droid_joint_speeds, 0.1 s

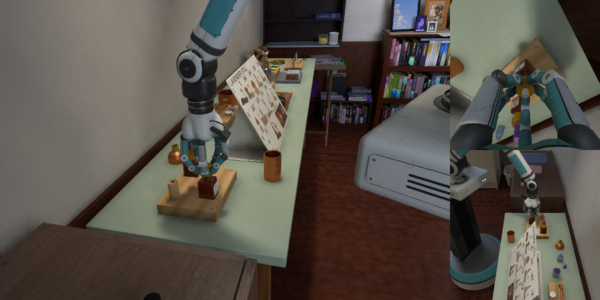R joints -17 40 106 0 34 -7, 553 151 869, -1 0 -100, 92 40 -1, 26, tips 0 -19 146, 18 -7 145, 14 17 147, -13 19 146, -21 -6 146. Torso joints 722. Base. Camera 12 602 1258, 65 -62 -44, -71 -70 -5

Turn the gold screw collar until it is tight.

[-0.01, 0.00, 0.00, -0.06, 0.00, 2.02, 0.93, 0.000, 0.000, 0.000, 0.000, 0.000, 0.000, 0.000, 0.000, 0.000, 0.000, 0.000, 0.000, 0.000, 0.000, 0.000, 0.000, 0.000, 0.000, 0.00]
